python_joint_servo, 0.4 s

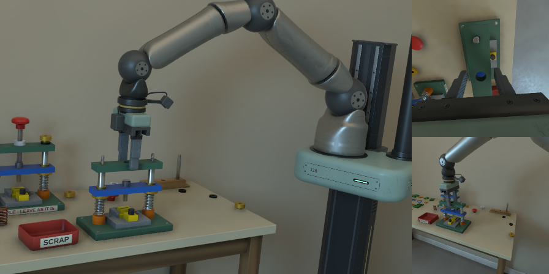R joints 29 51 8 70 -7 59 0, 628 -274 963, 0 0 -100, 36 93 0, 50. Torso joints 578. Base. Camera 1640 654 1304, -80 -56 -19, -59 80 9
arm.servo_j([0.511, 0.896, 0.136, 1.216, -0.124, 1.035, 0.007])
arm.gripper.move(0.050)
torso.move(0.578)
base.move(0.000, 0.000, 0.000)

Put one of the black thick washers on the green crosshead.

arm.servo_j([0.534, 0.726, 0.106, 1.378, -0.079, 1.042, 0.108])
